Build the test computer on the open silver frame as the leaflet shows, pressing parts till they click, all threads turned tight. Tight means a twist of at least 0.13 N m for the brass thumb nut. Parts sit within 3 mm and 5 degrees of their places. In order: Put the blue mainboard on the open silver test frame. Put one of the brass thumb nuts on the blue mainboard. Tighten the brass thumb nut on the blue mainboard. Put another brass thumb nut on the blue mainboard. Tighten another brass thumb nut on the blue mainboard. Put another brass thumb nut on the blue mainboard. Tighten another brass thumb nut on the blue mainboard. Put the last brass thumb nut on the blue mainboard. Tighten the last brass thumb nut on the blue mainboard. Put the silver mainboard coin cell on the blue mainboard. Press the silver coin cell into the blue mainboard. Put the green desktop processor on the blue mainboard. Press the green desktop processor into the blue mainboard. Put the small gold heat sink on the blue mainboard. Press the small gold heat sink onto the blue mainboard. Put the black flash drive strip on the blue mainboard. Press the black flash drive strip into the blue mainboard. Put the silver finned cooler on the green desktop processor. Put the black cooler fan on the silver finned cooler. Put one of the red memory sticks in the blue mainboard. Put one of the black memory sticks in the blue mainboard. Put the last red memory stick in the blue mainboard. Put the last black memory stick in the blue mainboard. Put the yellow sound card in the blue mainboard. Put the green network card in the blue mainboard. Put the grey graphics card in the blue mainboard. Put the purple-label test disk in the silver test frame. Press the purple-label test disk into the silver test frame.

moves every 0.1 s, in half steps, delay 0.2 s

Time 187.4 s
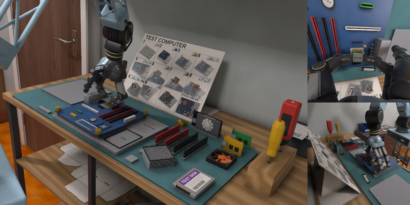C523 R466611513487598513426482564029t500471658i530601673m500523660r470600673e460468417

R500510500
hold
hold
R500500500500500500500
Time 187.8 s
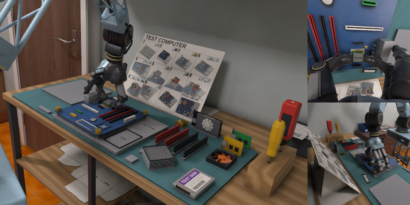C523 R466614513488598513425482564029t500471657i530601673m500523661r470600673e460469419

hold
hold
hold
Rt500502499i500499500m500494497
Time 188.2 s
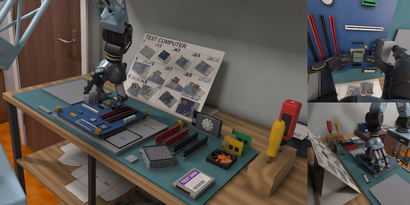C523 R466614513488599513425483564029t500471658i530601673m500523661r470600673e460469419

R500502500t500501500m500497499
R500506500501500501500t500499500i500501500m500501500
Ri500501500
R499506499m500501500
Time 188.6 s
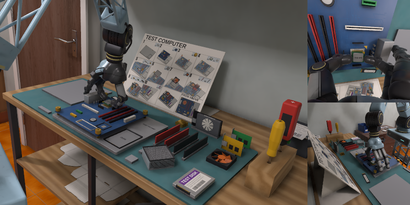C523 R466614513488598513425483564029t500471658i530599674m500523661r470600673e460469419

Rt500498501m500502500
Rt500496501m500503500
Rt500495501
Rt500494501
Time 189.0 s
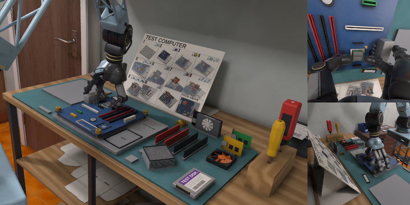C523 R466614513488598513425482564031t500471657i530601673m500525661r470600673e460469419

Rt500494502
hold
Rt500495503
Rt500495503
Rt500494503
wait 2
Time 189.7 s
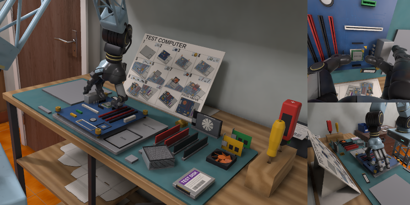C523 R466614513488598513425483564036t500468657i530601673m500527661r470600673e460469419

R501508499497500500500
R501512499493500496500t500494503
R501512501488500490500
R500512503483500485500
R497512503485500487500m500503501
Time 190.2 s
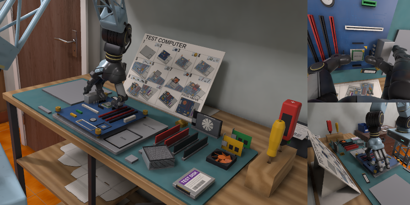C523 R466614513490599510424485564035t500468657i530601673m500526660r470600673e459469420

R497510503490500490500t500501501i500523484m500501501r500525483
Rt500502500m500498502
hold
Rt500502500m500497502
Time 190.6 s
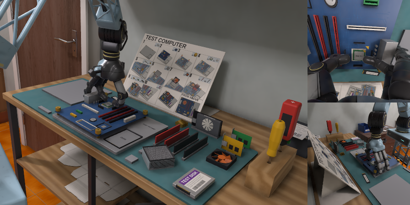C523 R467614513497600502424496565034t500465659i530607670m500521658r470605671e454470425

Rt500505500m500497501
Rt500507500m500496501
Rt500507500
Rt500506500m500498501
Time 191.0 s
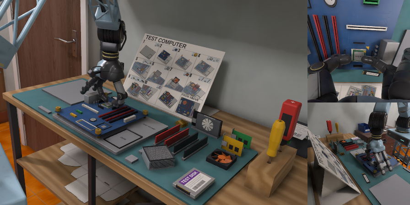C523 R467615513498600501424498565025t500468658i530624657m500516660r470625657e453470426

R500502500499500499500t500506500m500499500
Rt500506500
Rt500506500
Rt500506500
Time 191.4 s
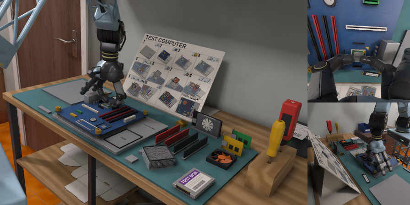C523 R466615514499600501424499565014t500475658i530624657m500512660r470625657e453471426

Rt500505500
Rt500502499
Rt500501499i500498501m500497499r500498502
Rt500502498i500494505m500496498r500493506
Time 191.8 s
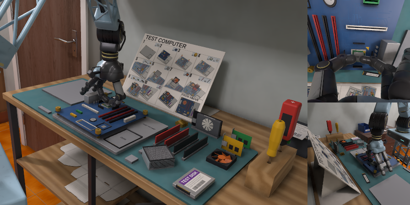C523 R466615514499600500424499565007t500482658i530624657m500512660r470625657e453471427

Ri500493506m500496498
R500504500t500502499i500492506r500492506
R499508499t500502501i500505496m500504502r500505496
hold
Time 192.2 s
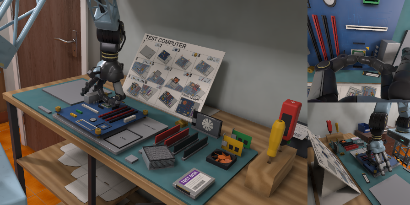C523 R466616514499600500424499565002t500484657i530620661m500509658r470620661e453471427

Rt500501502m500505503
R499506499m500505503
R500506497t500500502m500505503
Rm500506504
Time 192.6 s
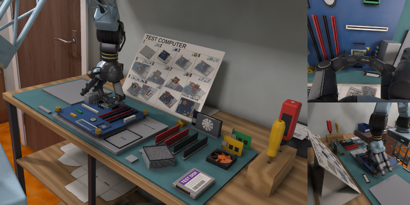C523 R466616513499600500424499565001t500486657i530624657m500510658r470625657e453471427

R500506497t500499502
hold
R499508499t500497502m500506504
R499510499t500497503m500506505
hold
R499512499t500496503m500507505
hold
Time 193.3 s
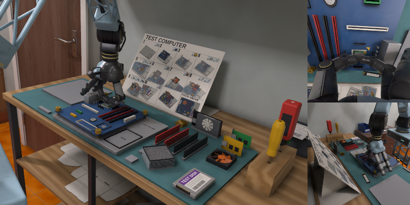C523 R467616513499600501424499565001t500487657i530625657m500511659r470625657e453471427

Rm500508506
hold
Rt500495503
Rm500509506
Rt500495504
Rm500509507
R499512499t500493504m500512507
R499508499t500488503m500517506
R499504499t500484504m500522506
R499502499t500480502m500525505
R497500500t500479502m500527503
Rt500483501m500526501
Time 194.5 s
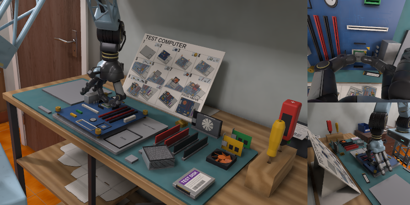C523 R467615513499600501424499565016t500479659i530625657m500518661r470625657e453470426

R494504503t500486501m500524500
Rt500489502m500512500
Rt500499502i500498501m500499499r500498501
R488506508t500503502i500494505m500495499r500494505
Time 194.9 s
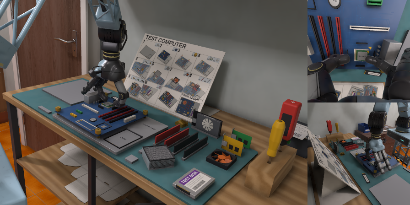C523 R468614512499600501424498565043t500463658i530625657m500529661r470625657e453470425

R486508511499498499500i500493506r500493506
R484510509497498497500t500504501i500492506r500492506
R483512511t500503499i500492506r500492506
R483512511496500496500t500503498i500492506m500501502r500492506
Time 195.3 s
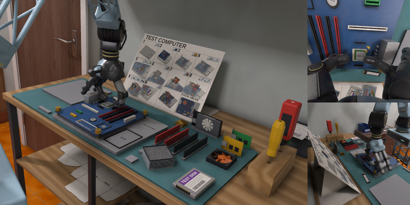C523 R467614513499600501424498565036t500462659i530620661m500521657r470620661e453470426

Rt500503497i500492505m500502503r500492505
Ri500492505r500492505
Rt500505498m500502504
Rt500505499i500494503m500502504r500494503
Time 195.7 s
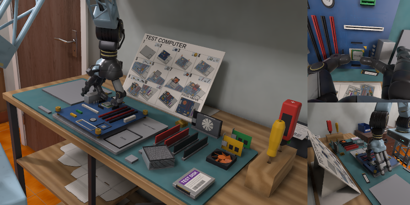C523 R465614514499600501424498565023t500466658i530611668m500512654r470611668e452470426

R499500501500500500500t500505499i500495503m500502504r500495503
Rt500505500i500495502m500502504r500495502
Rt500505500m500501503
R499502501m500498501
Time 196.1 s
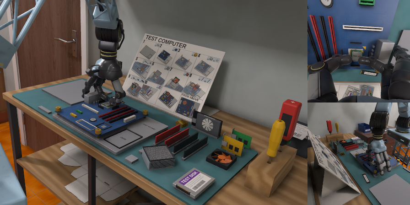C523 R465614515498600502424497565015t500471657i530603672m500509655r470603672e453470426

Rt500504500m500499501
Rt500504500
Rt500504500
hold
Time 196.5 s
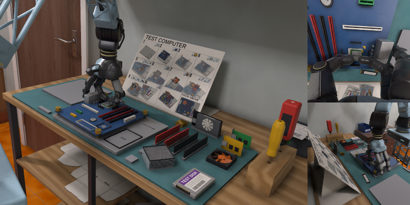C523 R465614515498600502424497565010t500475657i530600673m500508657r470600674e453470426

R501502499499500499500t500503499
R506506494496502496500
R507510493496502496500
R503510497
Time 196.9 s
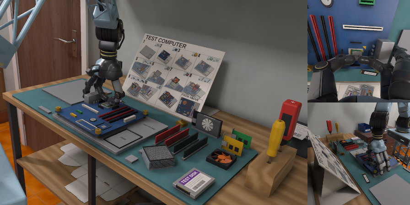C523 R465614515499600501424498565006t500479657i530600673m500508657r470600673e452470426

R501508499t500501500
hold
R500506497t500501500
R503506494t500501500i500498502
